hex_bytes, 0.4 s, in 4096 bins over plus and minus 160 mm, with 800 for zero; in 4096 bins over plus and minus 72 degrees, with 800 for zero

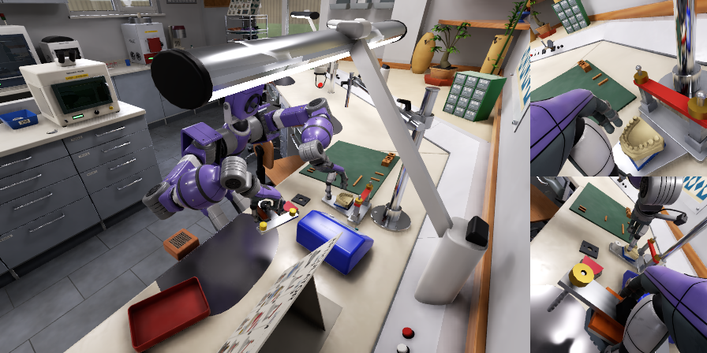R -5 558 632, 2 100 -5, 85 1 53, 59, tips 15 10 124, 24 83 126, 6 87 126, -10 43 56. L 272 610 831, 13 98 -17, -79 0 -61, 69, tips 15 -5 124, 24 -90 126, 6 -88 125, -10 -40 64. Base. Camera 690, -1 54 84, 100 2 0

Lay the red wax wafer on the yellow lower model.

80080080080080080089D80080080080080080080080080080080080067EAD37B378E7BCB464AE8008008008008008008008008008067FF80F800800800
